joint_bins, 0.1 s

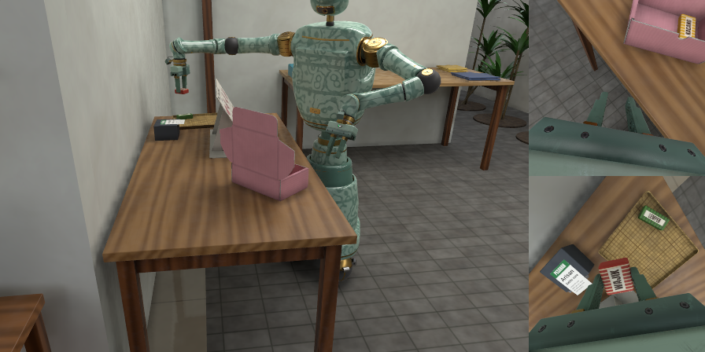R joints 79 75 -67 62 120 -112 93, 447 -632 202, 1 0 -100, -94 -34 -1, 47. L joints 65 69 -88 125 52 -71 92, 457 306 84, 53 1 -85, 1 -100 -1, 32. Torso joints 326. Base. Camera 1769 1113 641, -69 -61 -40, -67 75 1

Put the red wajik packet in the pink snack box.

128 128 128 128 128 128 128 101 128 128 128 128 128 128 128 75 128 128 128 128
